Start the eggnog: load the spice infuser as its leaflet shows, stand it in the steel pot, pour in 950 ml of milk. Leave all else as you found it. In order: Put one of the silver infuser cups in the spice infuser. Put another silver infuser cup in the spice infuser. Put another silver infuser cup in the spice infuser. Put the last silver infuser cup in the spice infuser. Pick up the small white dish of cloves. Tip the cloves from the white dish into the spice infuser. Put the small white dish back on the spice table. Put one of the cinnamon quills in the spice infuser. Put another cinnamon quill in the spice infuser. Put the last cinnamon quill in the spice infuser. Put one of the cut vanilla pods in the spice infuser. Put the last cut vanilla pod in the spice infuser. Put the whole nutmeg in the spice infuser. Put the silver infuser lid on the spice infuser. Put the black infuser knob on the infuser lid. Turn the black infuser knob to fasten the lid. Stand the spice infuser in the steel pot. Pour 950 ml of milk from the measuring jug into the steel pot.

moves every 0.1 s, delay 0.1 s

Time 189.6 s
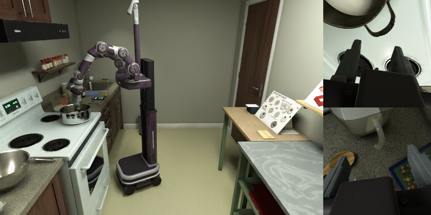C520 R259643769463574444408478532094e330553789 L328631633473596497580521444050e387525656

hold
hold
hold
hold
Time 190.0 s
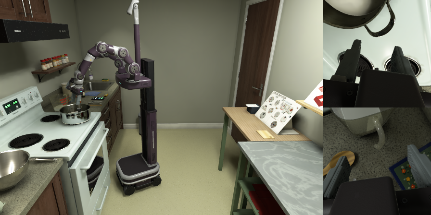C520 R259643769463574444408478532094e330553789 L328631633473596497580521444050e387525656

hold
hold
hold
hold
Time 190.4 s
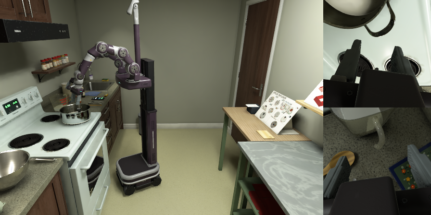C520 R259643769463574444408478532094e330553789 L328631633473596497580521444050e387525656

hold
hold
hold
hold
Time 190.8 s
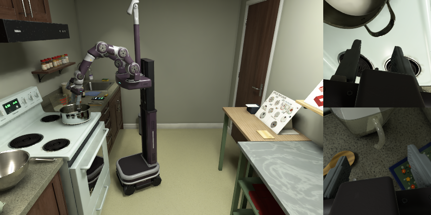C520 R259643769463574444408478532094e330553789 L328631633473596497580521444050e387525656

done
